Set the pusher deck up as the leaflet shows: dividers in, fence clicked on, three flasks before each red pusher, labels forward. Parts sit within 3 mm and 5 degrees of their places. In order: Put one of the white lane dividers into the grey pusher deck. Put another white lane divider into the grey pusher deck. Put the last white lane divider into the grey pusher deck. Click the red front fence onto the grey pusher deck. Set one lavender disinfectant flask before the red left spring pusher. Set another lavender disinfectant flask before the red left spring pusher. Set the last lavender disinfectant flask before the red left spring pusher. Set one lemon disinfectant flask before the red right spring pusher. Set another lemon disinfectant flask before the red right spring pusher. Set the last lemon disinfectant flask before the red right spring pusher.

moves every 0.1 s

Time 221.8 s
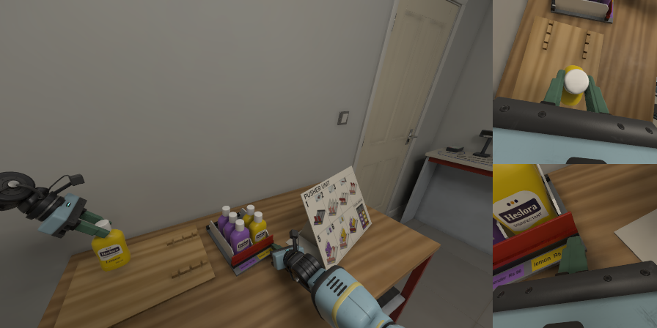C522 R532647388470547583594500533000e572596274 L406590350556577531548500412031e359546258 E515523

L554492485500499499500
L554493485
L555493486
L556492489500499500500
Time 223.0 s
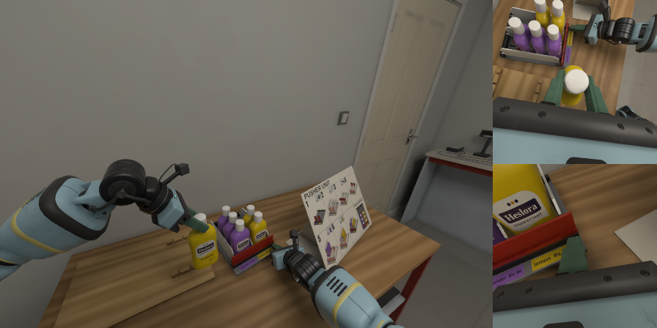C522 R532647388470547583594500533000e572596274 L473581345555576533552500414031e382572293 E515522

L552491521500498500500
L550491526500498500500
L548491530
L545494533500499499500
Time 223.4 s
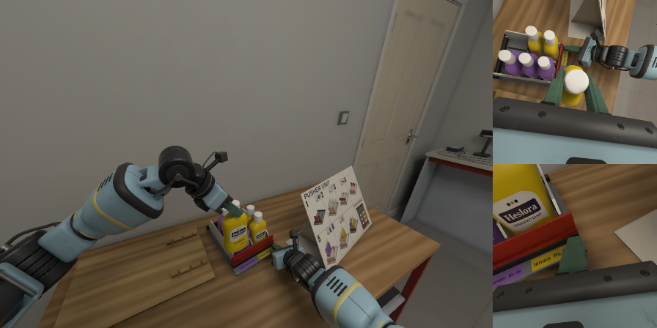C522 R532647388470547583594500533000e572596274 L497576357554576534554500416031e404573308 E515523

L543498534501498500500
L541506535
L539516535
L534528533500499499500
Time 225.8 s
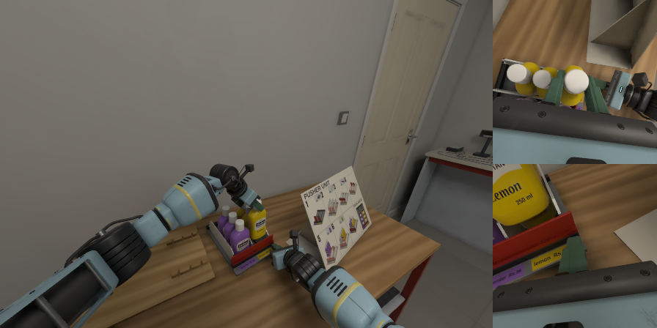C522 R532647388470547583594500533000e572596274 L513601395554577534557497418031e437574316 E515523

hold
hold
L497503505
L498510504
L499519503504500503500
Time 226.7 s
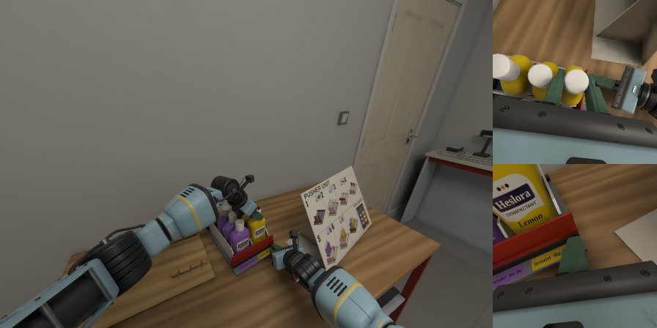C522 R532647388470547583594500533000e572596274 L514613394553577536557499418031e438579314 E515523

L502509497
L503506497
L501504499
hold
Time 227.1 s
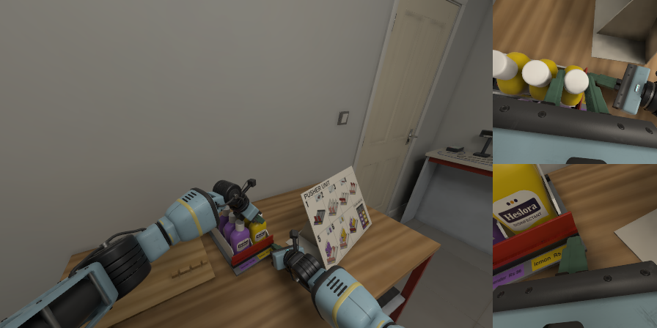C522 R532647388470547583594500533000e572596274 L515615393552577537557501418031e437581314 E515522

hold
L500500501500500500500
hold
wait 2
L500501501500500500510
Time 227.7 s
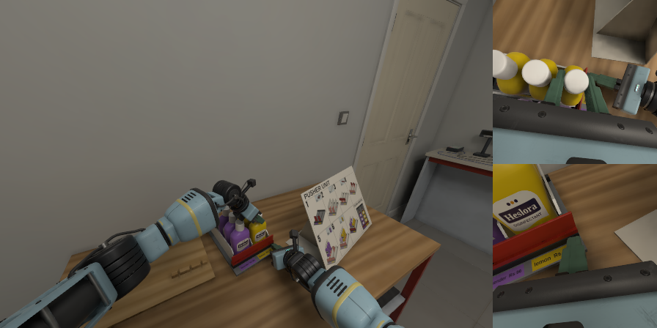C522 R532647388470547583594500533000e572596274 L515615393552577537557501418033e437581314 E515523

L500501501500500500509
L500501501
R502498498 L501492501
R503482497 L501479501
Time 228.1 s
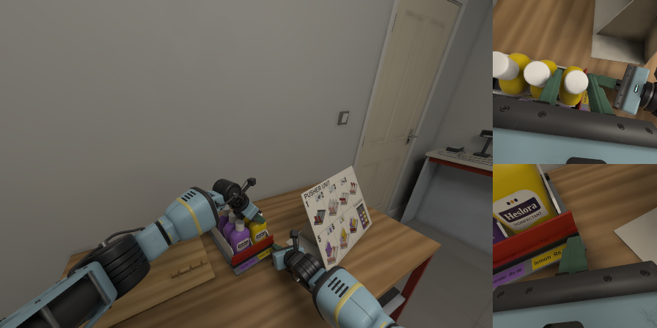C522 R532646388471548583594500533000e573597273 L515614393552577537557501418040e437580314 E515522

R506464495 L494468500
R510455490499500499500 L484464499
R515457484497500499500e539488493 L473467500
R518456481497500499500e540485493 L465470501499500500540
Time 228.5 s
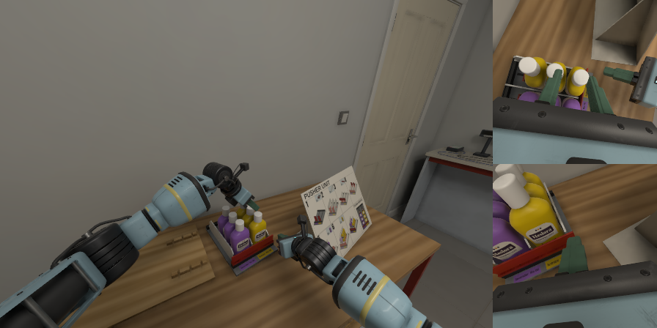C522 R537627383472550582595500532000e587594271 L506598393552577537557501418040e431575315 E515522

R519458479497499499500e538484492 L462473501499500500540
R520457479497499499500e535482492 L462472501500500500540
R520457480497500499500e532480492 L463471501500500500539
R520457480497500499500 L464474501
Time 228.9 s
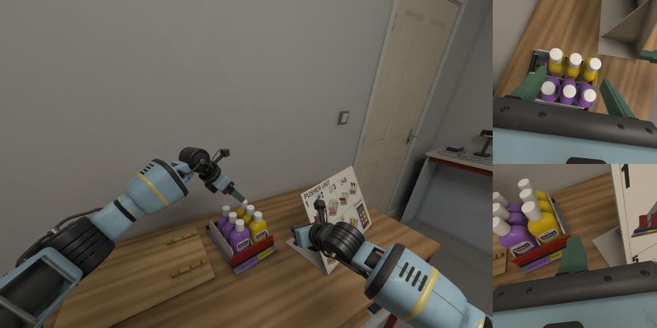C522 R546608374473554580595500532000e602587268 L490586393552577537557501418093e419570314 E515522

R520457480497500499500 L470479501
R520456480497499499500 L479485501
R521456479497499499500 L489492500
R521456480497500499500
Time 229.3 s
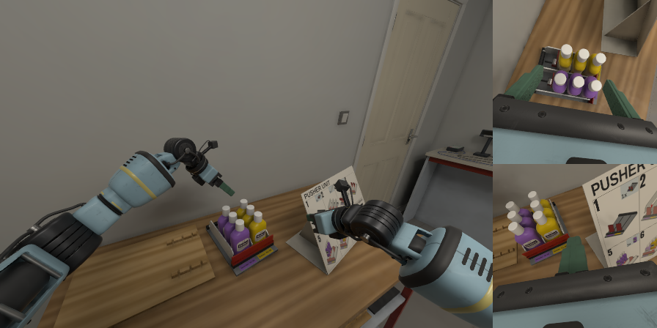C522 R554589365473557578594499533000e613578264 L482580393552577537557501418096e414567313 E515523

R521456480497500499500
R520456480497500499500e518472491 L500501500
R520456480497500499500
R520456480497500499500
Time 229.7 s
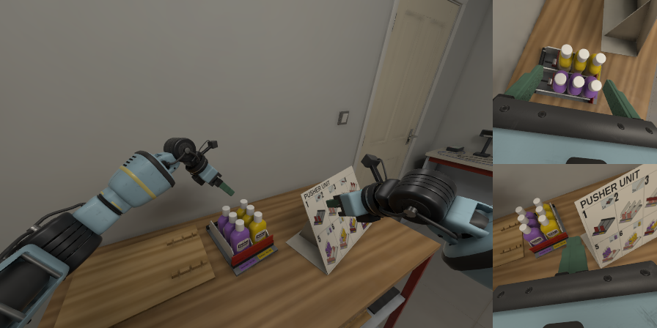C522 R563570356475560576595499532000e621567260 L482580393552577537557501418096e414567313 E515522

R520457480497500499500
R520457481497500499500
R516465484
R511475489498500500500
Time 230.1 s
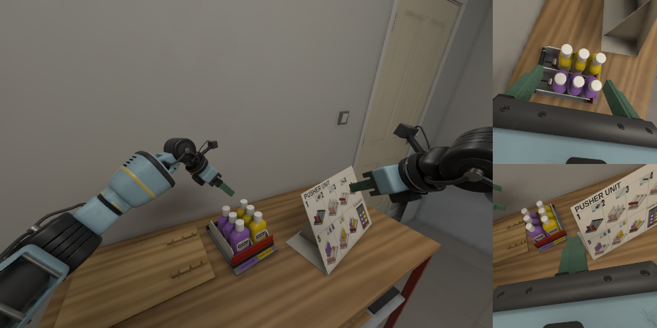C522 R570555349475563574595500532000e626557257 L482580393552577537557501418096e414567313 E515523

R506487494
hold
hold
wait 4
L500500499
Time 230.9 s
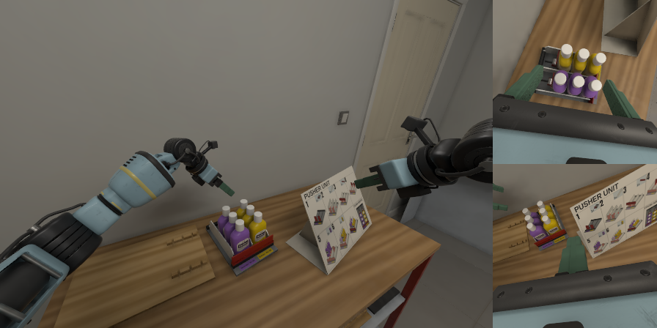C522 R571551348475564573595500532000e626556256 L482580393552577537557501418096e414567313 E515523

R500500500
hold
hold
R500500500500500500540
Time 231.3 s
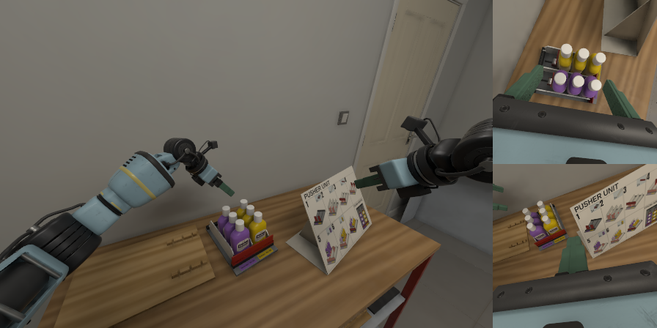C522 R571551348475564573595500532000e626556256 L482580393552577537557501418096e414567313 E515523

R500500500500500500540
R500500500500500500540
R500500500500500500540
R500500500500500500535
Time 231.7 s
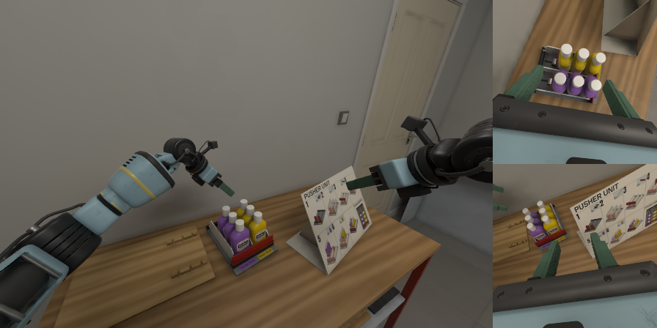C522 R571551348475564573595500532057e626556256 L482580393552577537557501418096e414567313 E515523

hold
hold
hold
hold
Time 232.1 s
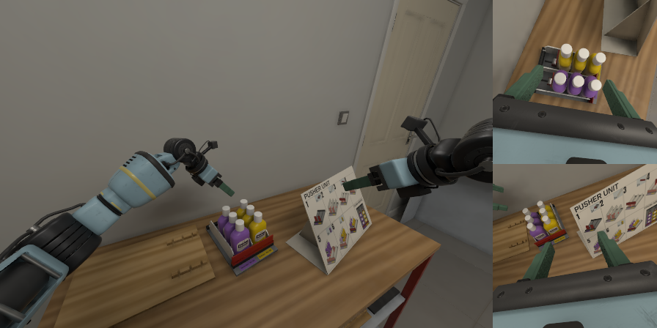C522 R571551348475564573595500532070e626556256 L482580393552577537557501418096e414567313 E515523

hold
hold
hold
hold
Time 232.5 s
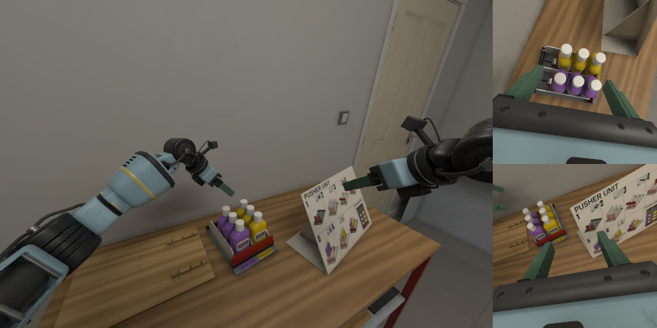C522 R571551348475564573595500532070e626556256 L482580393552577537557501418096e414567313 E515523

done
